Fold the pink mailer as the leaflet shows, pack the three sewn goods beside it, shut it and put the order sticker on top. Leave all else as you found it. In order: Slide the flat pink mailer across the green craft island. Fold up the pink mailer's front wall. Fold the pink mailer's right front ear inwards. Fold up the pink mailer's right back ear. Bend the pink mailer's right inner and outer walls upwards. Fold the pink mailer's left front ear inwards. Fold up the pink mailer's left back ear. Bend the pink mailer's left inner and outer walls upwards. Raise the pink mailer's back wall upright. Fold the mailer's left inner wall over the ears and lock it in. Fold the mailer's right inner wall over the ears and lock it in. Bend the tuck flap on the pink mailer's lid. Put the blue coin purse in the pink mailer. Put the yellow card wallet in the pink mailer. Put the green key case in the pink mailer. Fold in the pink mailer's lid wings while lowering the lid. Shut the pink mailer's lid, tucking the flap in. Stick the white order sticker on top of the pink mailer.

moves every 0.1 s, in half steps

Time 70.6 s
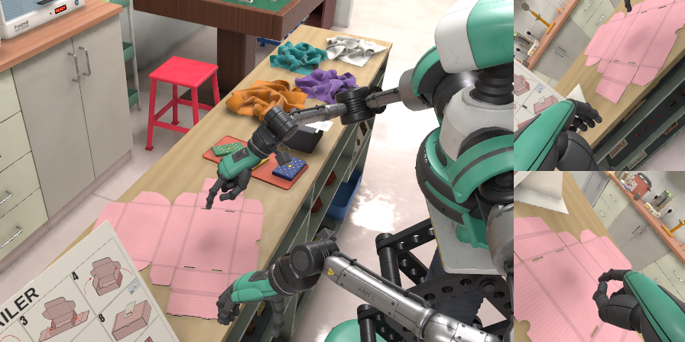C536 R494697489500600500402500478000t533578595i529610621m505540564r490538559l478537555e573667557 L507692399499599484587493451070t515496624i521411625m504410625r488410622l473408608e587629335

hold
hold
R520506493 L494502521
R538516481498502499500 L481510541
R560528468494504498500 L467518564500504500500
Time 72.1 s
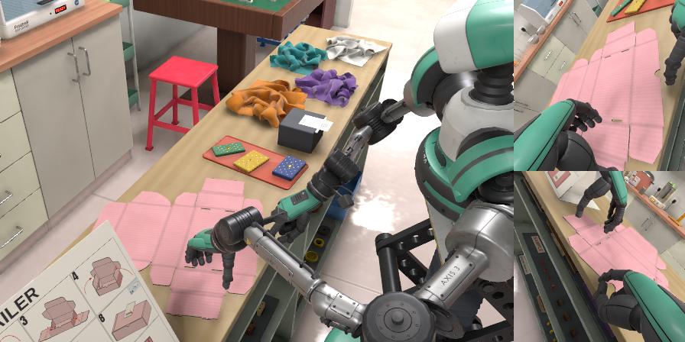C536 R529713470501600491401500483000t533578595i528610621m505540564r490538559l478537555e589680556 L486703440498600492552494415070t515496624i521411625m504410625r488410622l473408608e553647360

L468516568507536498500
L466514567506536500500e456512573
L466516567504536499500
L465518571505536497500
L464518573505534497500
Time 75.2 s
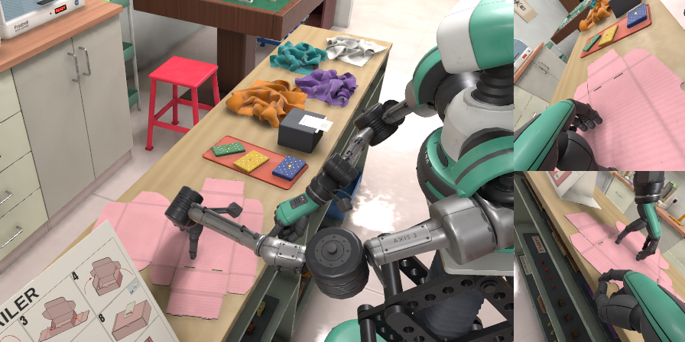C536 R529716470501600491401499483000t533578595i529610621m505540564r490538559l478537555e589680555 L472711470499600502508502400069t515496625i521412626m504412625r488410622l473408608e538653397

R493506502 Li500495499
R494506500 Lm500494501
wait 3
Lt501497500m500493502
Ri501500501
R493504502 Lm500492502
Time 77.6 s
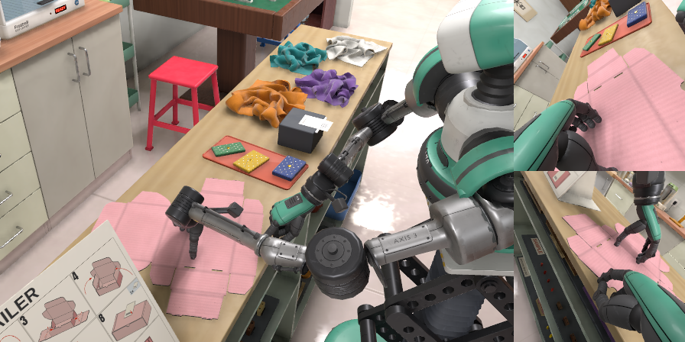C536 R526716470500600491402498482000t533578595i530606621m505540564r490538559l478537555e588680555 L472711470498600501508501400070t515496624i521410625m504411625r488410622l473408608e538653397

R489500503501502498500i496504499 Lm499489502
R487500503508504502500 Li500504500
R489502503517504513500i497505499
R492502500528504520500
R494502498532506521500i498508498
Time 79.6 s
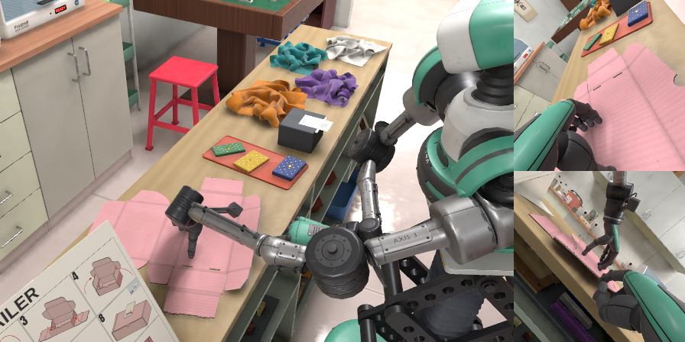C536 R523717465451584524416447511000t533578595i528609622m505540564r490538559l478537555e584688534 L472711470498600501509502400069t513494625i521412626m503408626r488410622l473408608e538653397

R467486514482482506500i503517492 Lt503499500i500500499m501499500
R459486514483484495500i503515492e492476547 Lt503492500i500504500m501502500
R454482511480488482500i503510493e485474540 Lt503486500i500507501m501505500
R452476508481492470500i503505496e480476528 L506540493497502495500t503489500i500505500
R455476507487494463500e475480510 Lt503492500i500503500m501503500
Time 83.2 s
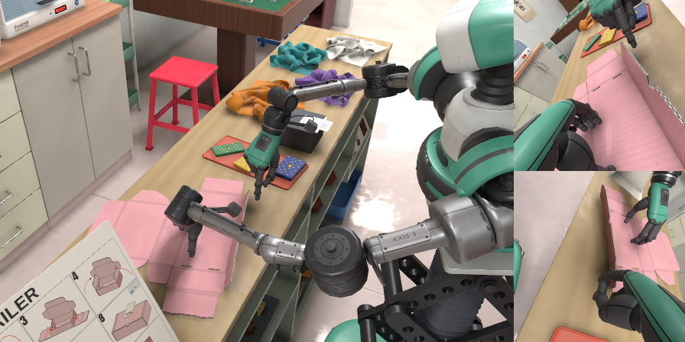C536 R516706522516597520437526426000t533578595i529610622m505540564r490538559l478537555e592657577 L472711470498600502508502400065t513492624i520413625m504412625r488410622l473408608e538653398

hold
hold
R492504500
R492506500
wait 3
R481496503500502500500
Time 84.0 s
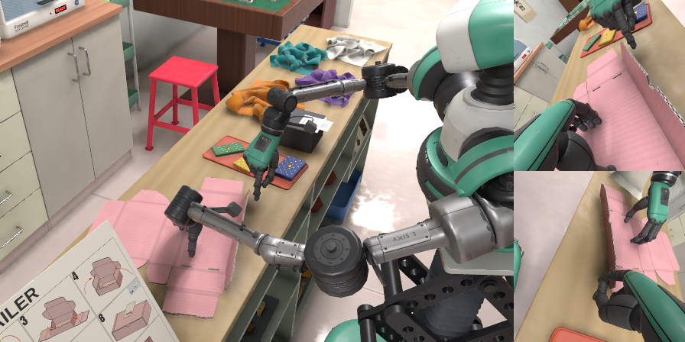C536 R516707522516597520437526426000t533578595i529610622m505540564r490538559l478537555e592658576 L472711470499600502508502400065t513492624i520413625m504412625r488410622l473408608e538653398

R463490507500504500500
R452486508
R453488506
R453490498i499501499
R455492490
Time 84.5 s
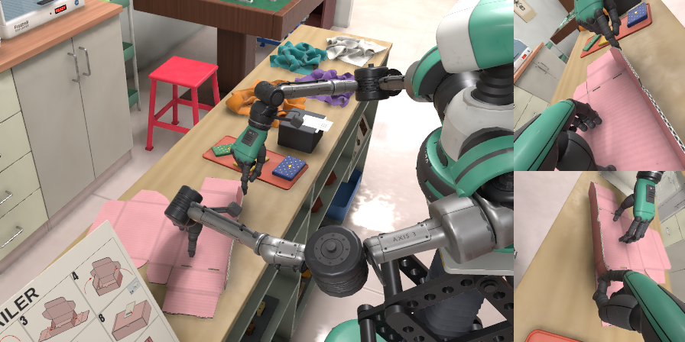C536 R508704524517597520436526427000t533578595i530609622m505540564r490538559l478537555e585659572 L472711470499600502508502400065t513492624i520413625m504412625r488410622l473408608e538653398

R458492481
R462492473
R472496464
R480500459i500503499
R489504456i500503499
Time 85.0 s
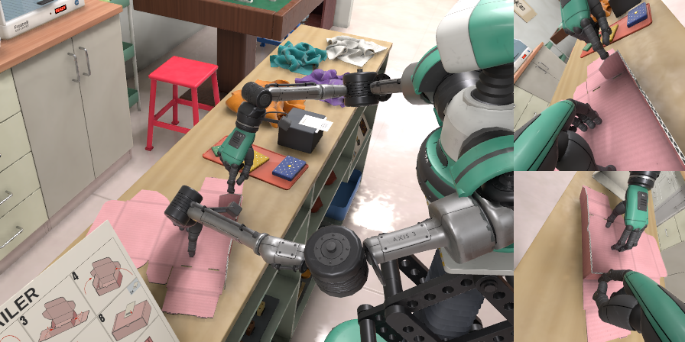C536 R500701516517597520436526428000t533578595i528609622m505540564r490538559l478537555e577660566 L472711470498600502508502400065t513492624i520413625m504412625r488410622l473408608e538653398

R495504455i500503499
R507508458499500498500
R516510463i501502499e499504498
R517512474
R513506483500502500500
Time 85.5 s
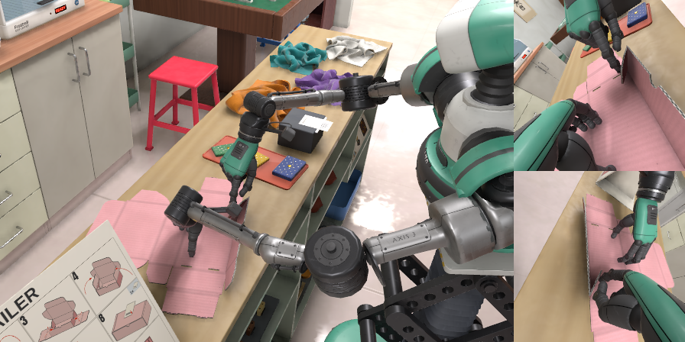C536 R502703506517597519436526428000t533578595i528611621m505540564r490538559l478537555e575662564 L472711470499600502508502400065t513492624i520413625m504412625r488410622l473408608e538653398

R505492497499508502500i502501500
R496474509497514503500
R484460523496524507500i501499501
R477458533496530509500
R464474544496534509500i500498501
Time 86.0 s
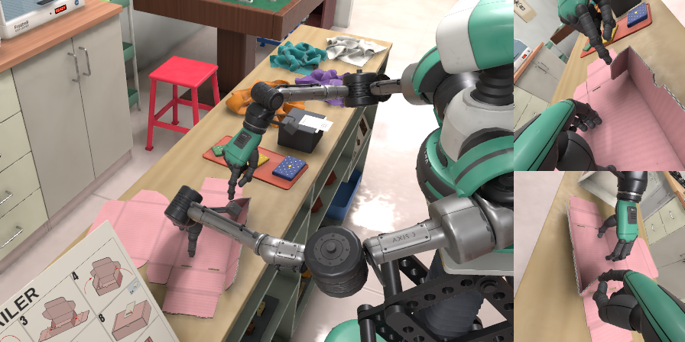C536 R502696509514598515424521438000t533578595i529611621m505540564r490538559l478537555e577660567 L472711470499600502508502400065t513492624i520413625m504412625r488410622l473408608e538653398

R453494552496536509500
R448512555493538511500
R446520554493538511500
R447532552495536511500
R447540546495536511500
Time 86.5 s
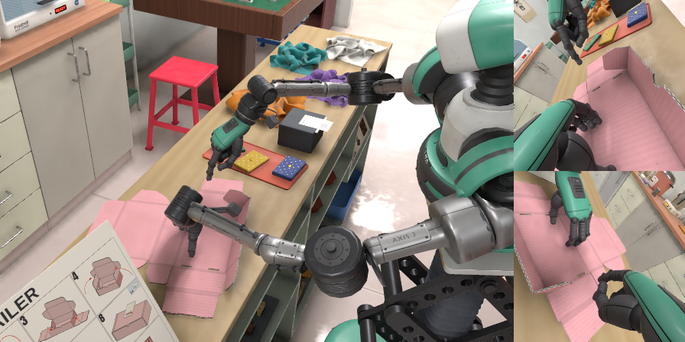C536 R490697522509599505407510465000t533578595i529610622m505540564r490538559l478537555e580660569 L472711470498600502508502400065t513492624i520413625m504412625r488410622l473408608e538653398

R452560533495538511500
R462576519495538511500
R474576505497530510500
R481560501498522508500
R488534497
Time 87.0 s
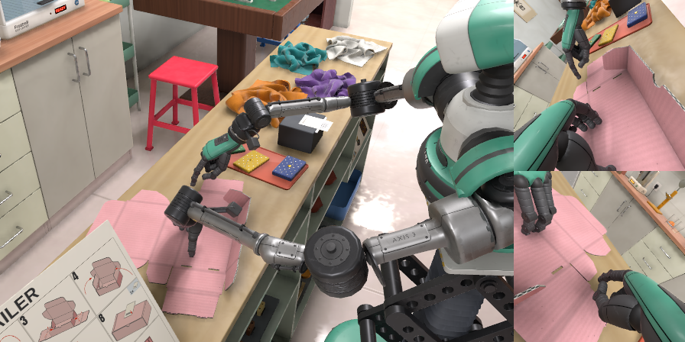C536 R482712527501600500400501492000t533578595i529610622m505540564r490538559l478537555e582667565 L472711470499600502508502400065t513492624i520413625m504412625r488410622l473408608e538653398

R494516498499504502500
hold
hold
R495512497
R494518490
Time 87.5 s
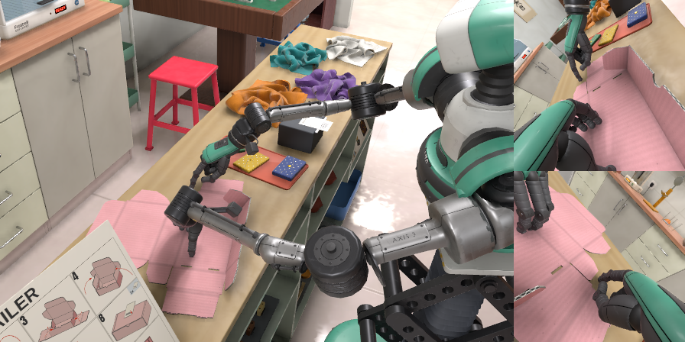C536 R481714526499600500400499494000t533578595i529610622m505540564r490538559l478537555e582668564 L472711470499600502508502400065t513492624i520413625m504412625r488410622l473408608e538653398

R495516488
R495510488i500501499
R497508489
R496508491i500499500
R496508493
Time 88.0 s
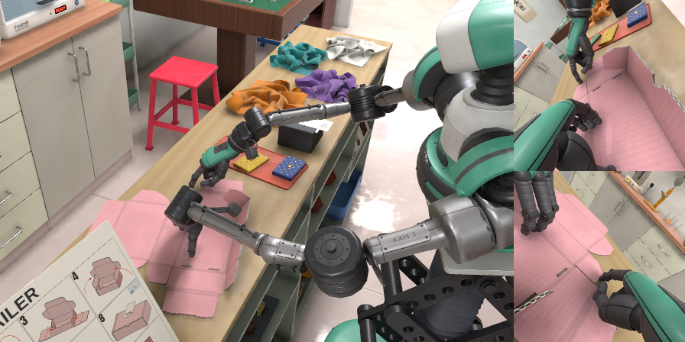C536 R481715524499600500400499494000t533578595i528612621m505540564r490538559l478537555e582669563 L472711470498600502508502400065t513492624i520413625m504412625r488410622l473408608e538653398

Ri501498501
Ri502498501
hold
R496508499499498498500i503498501
R498510499488498499500
R498512501475498500500i504498500
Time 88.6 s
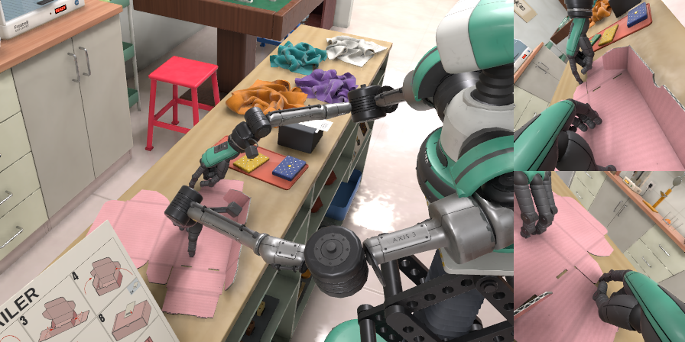C536 R481716523498600495400497494000t533578595i527611621m505540564r490538559l478537555e582669563 L472711470499600502508502400065t513492624i520413625m504412625r488410622l473408608e538653398

R498514501467498500500
R496514499467496502500i504497501e518498511
R497514497467496502500i505497501
R497512497467496502500
R498506493470498504500
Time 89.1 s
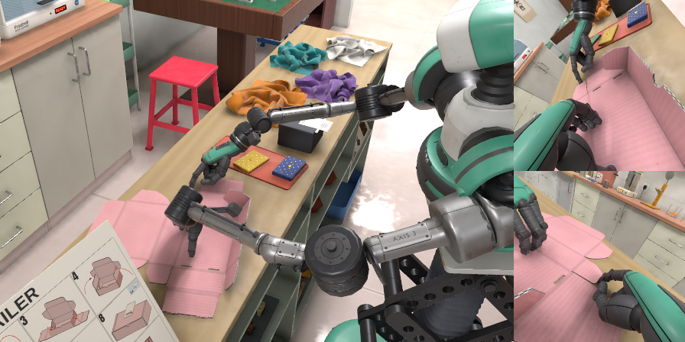C536 R481717524495595469400493495000t533578595i527610621m505540564r490538559l478537555e587669566 L472711470498600502508502400065t513493624i520414625m504412625r488410622l473408608e538653398

R497498487475500508500i506497501
R497494481480502513500i506497501
R498492477482502514500i507497501
R497494472484502512500
R496494468489500510500i508498501
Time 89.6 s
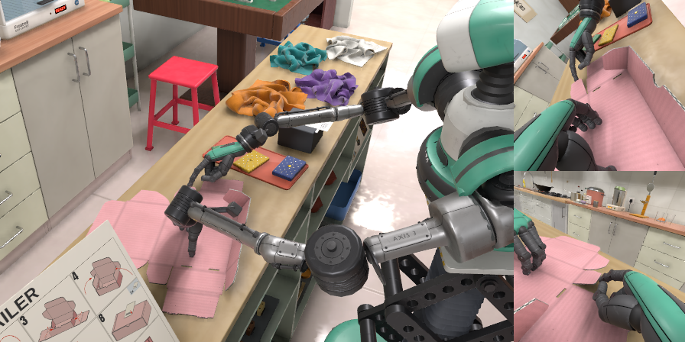C536 R480714521482586453402481503000t533578595i528611621m505540564r490538559l478537555e593672567 L472711470498600502508502400065t514493624i520414625m504413625r488410622l473408608e538653398

R495496465494500507500
R495494465i507496501
R493494465502490492500i505497501
R489492462508484486500i503495501
R487492462518478480500i500493502
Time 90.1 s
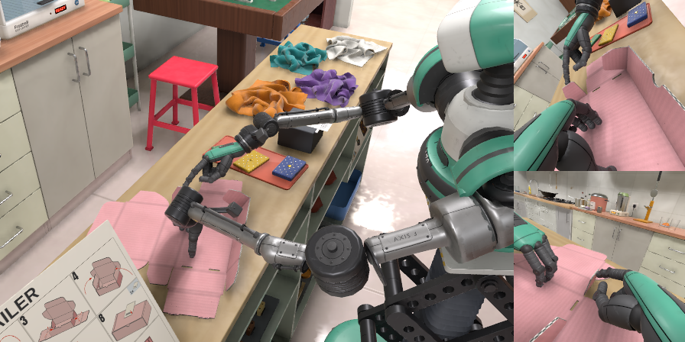C536 R479709513484586452402481498000t533578595i539616618m505540564r490538559l478537555e591673565 L472711470498600502508502400065t514494624i520414625m504413625r488410622l473408608e538653398

R487496463525474476500i497491504
R486502465527472474500i495491504
R482500466526472480500i496494502
R482514473523472490500
R483526479519474497500i497497501
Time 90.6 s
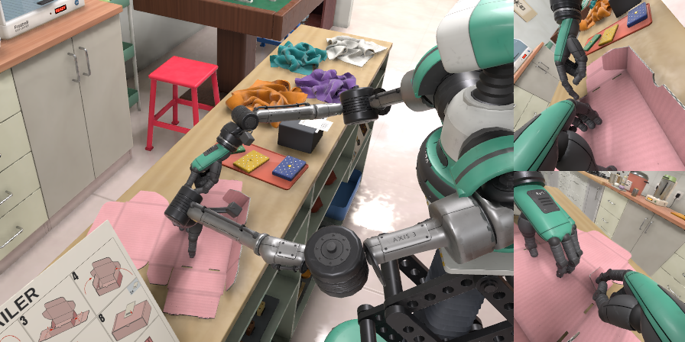C536 R477711506507596472404499473000t533578595i532605622m505540564r490538559l478537555e576668559 L472711470499600502508502400065t514494624i520414625m504413625r488410622l473408608e538653398

R488530484513484499500
R493522488i497501500
R497496495502502499500i497502499
R500466500504504501500i497503499
R502438507508506502500i498503499
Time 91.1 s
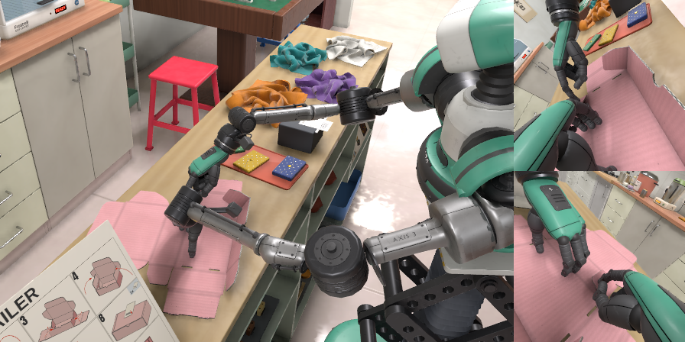C536 R477709504507597477405500470000t533578595i527607622m505540564r490538559l478537555e574668557 L472711470499600502508502400065t514494624i520414625m504413625r488410622l473408608e538653398

R507428512508508500500i499503499
R512440526508510500500i501502500
R519464538508508500500i502502500
R530486558508508500500
R540498575510510501500
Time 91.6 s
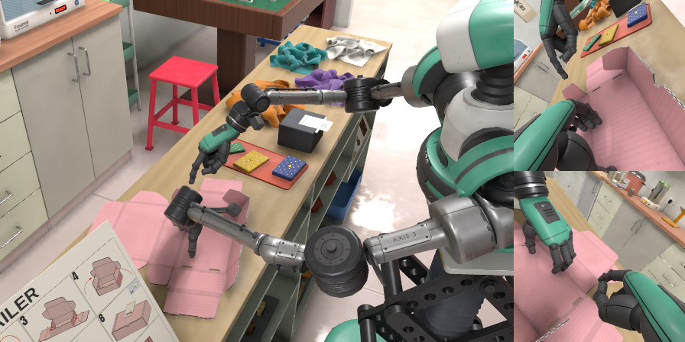C536 R482697512504599484403500477000t533578595i529610622m505540564r490538559l478537555e578663565 L472711470499600502508502400065t514494624i520414625m504413625r488410622l473408608e538653398

R547508583510510501500e561478558
R547514583510510501500e564472556
R548526577510512501500
R547540572513512499500
R546558562513510499500
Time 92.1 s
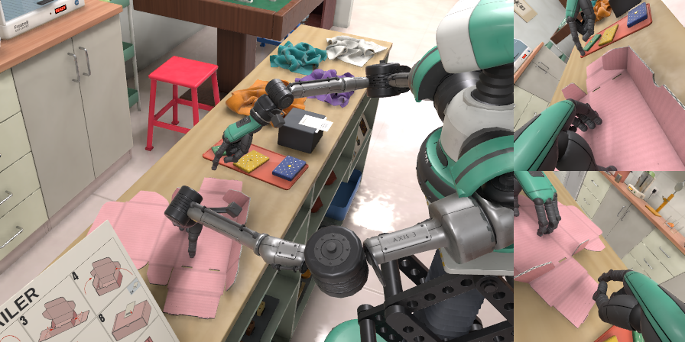C536 R497703534501600494401500488000t533578595i529610622m505540564r490538559l478537555e594657578 L472711470499600502508502400065t514494624i520414625m504413625r488410622l473408608e538653398

R541566550510510501500
R532562537508510500500
R522548526506506500500
R509528513
hold
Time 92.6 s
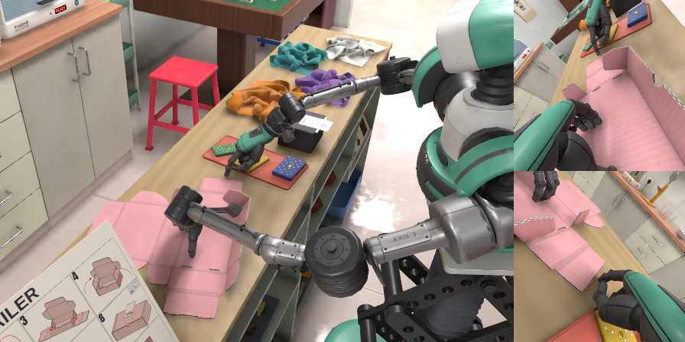C536 R504714541500600500400500493000t533578595i529610622m505540564r490538559l478537555e603655581 L472711470499600502508502400065t514494624i520414625m504413625r488410622l473408608e538653398

R496504501500502500500
hold
hold
R491510496501498498500
R486518490501496498500
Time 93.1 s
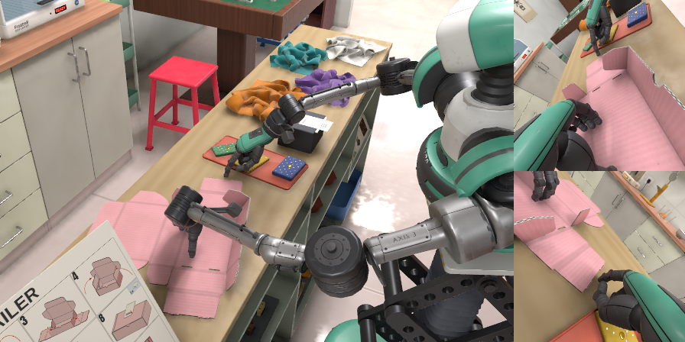C536 R503715541500600500400500493000t533578595i529610622m505540564r490538559l478537555e603656581 L472711470499600502508502400065t514494624i520414625m504413625r488410622l473408608e538653398

R488516489
R492510490
R496510491
R496508491
R496508493i501499500
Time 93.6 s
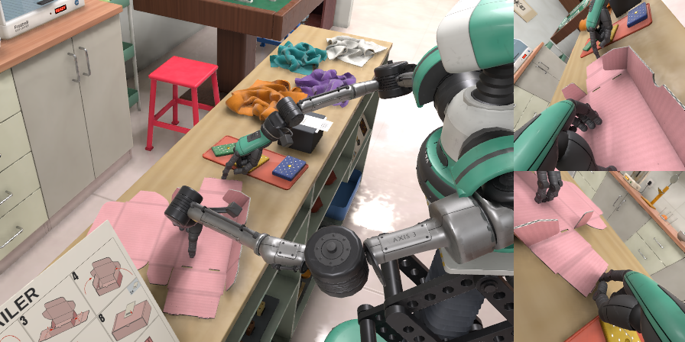C536 R502716539499600500400499493000t533578595i528611621m505540564r490538559l478537555e602658580 L472711470499600502508502400065t514494624i520414625m504413625r488410622l473408608e538653398

hold
Ri503498500
hold
R497508497499498498500
R499510498488498499500i504498501
R498512499475498500500i504497501
R498514499467496500500
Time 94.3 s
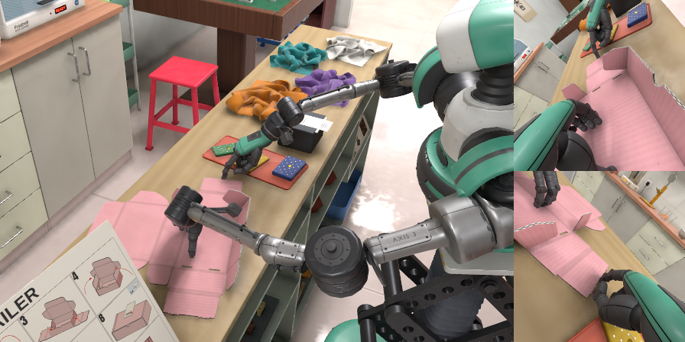C536 R502716539498600492400497493000t533578595i527610621m505540564r490538559l478537555e603657580 L472711470499600502508502400065t514494624i520414625m504413625r488410622l473408608e538653398

R498514499465496499500i505498501
R499514498465496501500i506498501
R497512495467496502500
R496504493470498504500
R497496487475500508500i507497501
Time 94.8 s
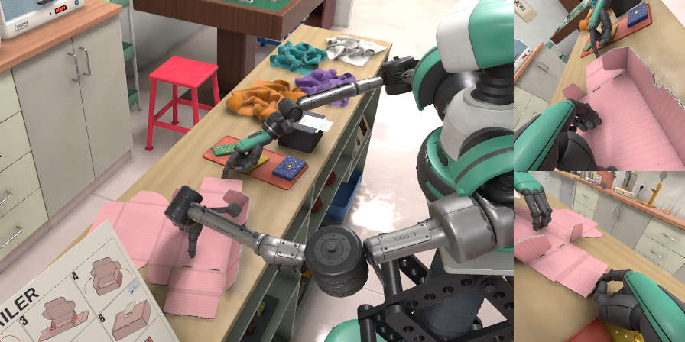C536 R502717539494593464400492494000t533578595i527610622m505540564r490538559l478537555e607655582 L472711470499600502508502400065t514494624i520414625m504413625r488410622l473408608e538653398

R498490483479500511500
R498488477482502514500i508498500
R495490478486504513500i504500499
R495490478489504510500i503501499
R495488478492502506500
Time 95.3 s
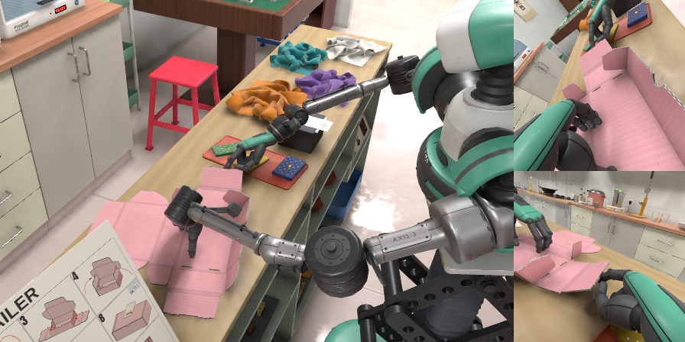C536 R502714534483586452402480500000t533578595i533608622m505540564r490538559l478537555e610655582 L472711470499600502508502400065t514494624i520414625m504413625r488410622l473408608e538653398

R495484480
R494472484499500498500i501501500
R495460488500500494500i500501500
R493456486498500491500i499501500
R493460480497500489500i498501500
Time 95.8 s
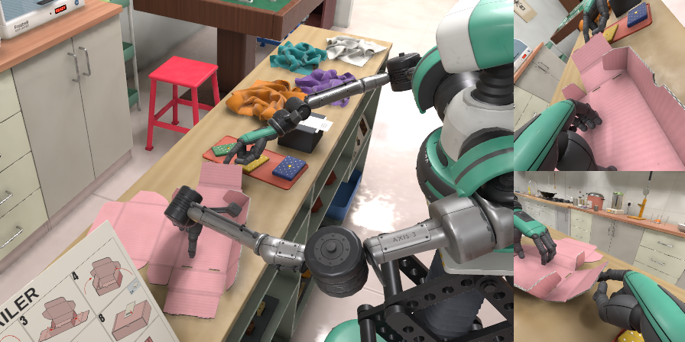C536 R502706530483585450402482501000t533578595i534609622m505540564r490538559l478537555e610653583 L472711470499600502508502400065t514494624i520414625m504413625r488410622l473408608e538653398

R493468471494498484500
R491480464492498481500i498501499
R492500461491498481500i498502499
R491516463490500483500i497501499
R491526464493500488500
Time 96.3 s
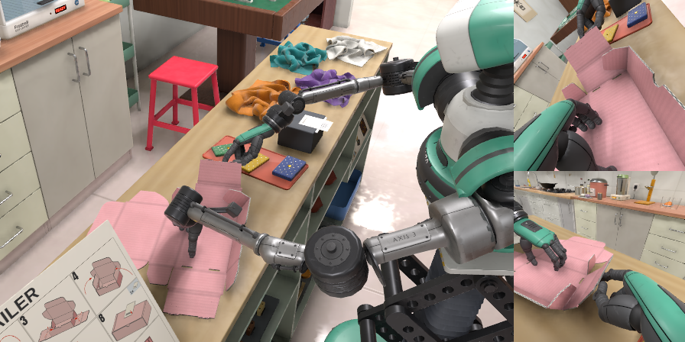C536 R501701521497583444400497501000t533578595i529611621m505540564r490538559l478537555e605657581 L472711470499600502508502400065t514494624i520414625m504413625r488410622l473408608e538653398

R491530464498500493500i499500500
R491526463505498497500i500499500
R492518461513498497500t500500499i501499501
R491504456525500498500
R492496459531500500500
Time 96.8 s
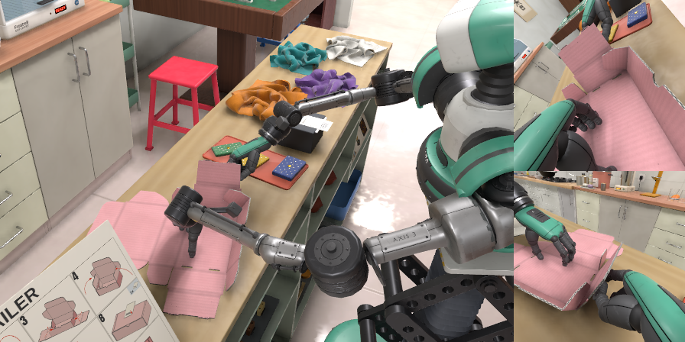C536 R500706513500585448400500501000t533578594i527610621m505540564r490538559l478537555e599663576 L472711470499600502508502400065t514494624i520414625m504413625r488410622l473408608e538653398

R493492465531500500500i502500500
R493496478523500500500e472504488
R497498505513498499500i503500500
R498502539506498500500
R502500571
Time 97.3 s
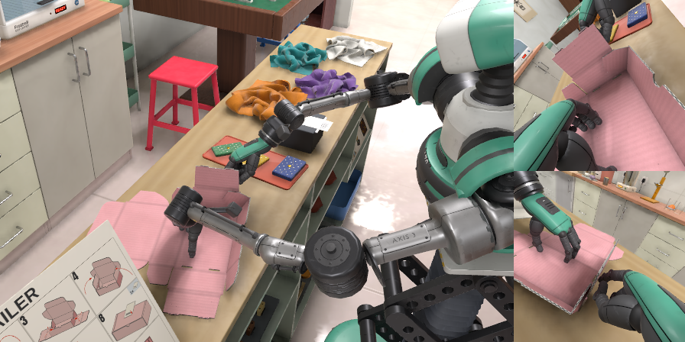C536 R500705510499594466400500501000t533578594i529610622m505540564r490538559l478537555e595663575 L472711470499600502508502400065t514494624i520414625m504413625r488410622l473408608e538653398

R504494588500498500500i502500500
R503480592500490500500i500500499
R498470584502480499500i499500500
R489458572506472500500
R483452558506466502500
